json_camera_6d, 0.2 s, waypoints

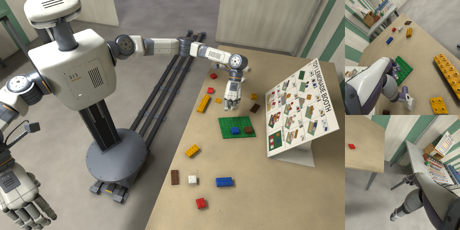R -351 232 561, 4 65 76, 64 57 -52, 96, tips 15 -12 123, 21 106 124, 4 106 125, -13 107 122, -28 104 102. L 275 -46 1053, 4 65 76, 26 -74 62, 29, tips 16 -16 107, 16 -77 108, 6 -43 74, -10 -40 66, -22 -39 59. Base. Camera 838, -3 -65 -76
{"right": {"position": [-0.351, 0.232, 0.561], "rotation": [0.766, -0.506, 0.396, 0.641, 0.568, -0.515], "gripper": 0.096, "thumb": [0.015, -0.012, 0.123], "index": [0.021, 0.106, 0.124], "middle": [0.004, 0.106, 0.125], "ring": [-0.013, 0.107, 0.122], "little": [-0.028, 0.104, 0.102]}, "left": {"position": [0.275, -0.046, 1.053], "rotation": [-0.965, -0.170, 0.198, 0.258, -0.738, 0.624], "gripper": 0.029, "thumb": [0.016, -0.016, 0.107], "index": [0.016, -0.077, 0.108], "middle": [0.006, -0.043, 0.074], "ring": [-0.010, -0.040, 0.066], "little": [-0.022, -0.039, 0.059]}, "base": [0.000, 0.000, 0.000]}

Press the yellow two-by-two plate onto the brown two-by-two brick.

{"right": {"position": [-0.351, 0.232, 0.561], "rotation": [0.766, -0.505, 0.397, 0.641, 0.568, -0.516], "gripper": 0.096, "thumb": [0.015, -0.012, 0.123], "index": [0.021, 0.106, 0.124], "middle": [0.004, 0.106, 0.125], "ring": [-0.013, 0.107, 0.122], "little": [-0.028, 0.104, 0.102]}, "left": {"position": [0.256, -0.093, 1.120], "rotation": [-0.891, -0.321, 0.322, 0.453, -0.688, 0.566], "gripper": 0.027, "thumb": [0.016, -0.018, 0.107], "index": [0.016, -0.075, 0.107], "middle": [0.007, -0.043, 0.074], "ring": [-0.010, -0.040, 0.065], "little": [-0.022, -0.040, 0.059]}, "base": [0.000, 0.001, 0.001]}
